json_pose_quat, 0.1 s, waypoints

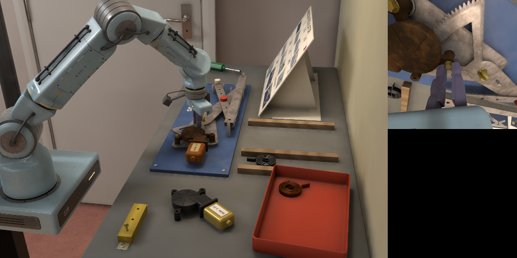R 479 331 55, 0 0 -100, -59 81 0, 9. Base. Camera 768 -1007 727, -19 87 -46, 98 20 -4
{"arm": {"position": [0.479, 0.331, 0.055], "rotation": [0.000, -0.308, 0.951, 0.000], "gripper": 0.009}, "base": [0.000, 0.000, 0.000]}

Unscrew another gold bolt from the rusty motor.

{"arm": {"position": [0.478, 0.330, 0.055], "rotation": [0.000, -0.443, 0.897, 0.000], "gripper": 0.000}}
